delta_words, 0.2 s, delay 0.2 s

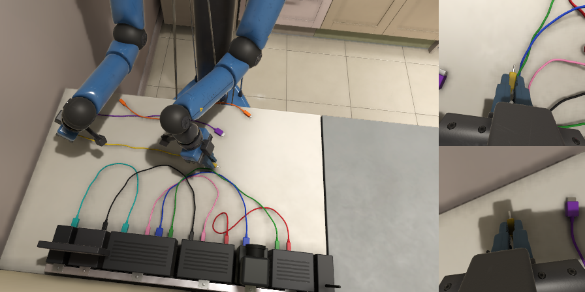R -447 844 420, -52 84 17, 32 0 95, 10. L -1 843 321, 39 91 -15, -35 -1 -94, 10. Base. Camera 888, 3 91 41, 100 -3 0

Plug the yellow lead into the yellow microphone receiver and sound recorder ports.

R up 24 away 1 tipaway 0 close 10 L right 1 up 24 tipaway 0 close 10 B500500500
